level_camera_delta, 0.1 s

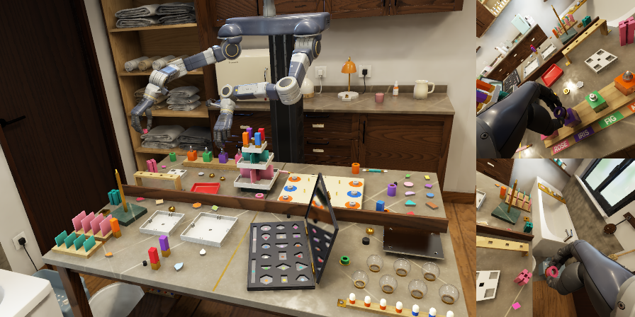R -474 531 1608, -3 100 -3, -77 -5 -64, 18, tips 15 27 124, 24 59 126, 6 61 126, -10 43 56, -22 42 51. L -133 635 1614, 0 100 -2, 35 2 93, 17, tips 15 -29 124, 24 -62 125, 6 -61 125, -10 -43 56, -22 -41 51. Base. Camera 752, -4 40 91, 100 9 0

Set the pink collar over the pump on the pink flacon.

R500500500500500500485t502513497i499495498m500491496r500499500l500500500 L501514499500500500485t502488497i498509497m500503499r500500500l500500500 B500500500
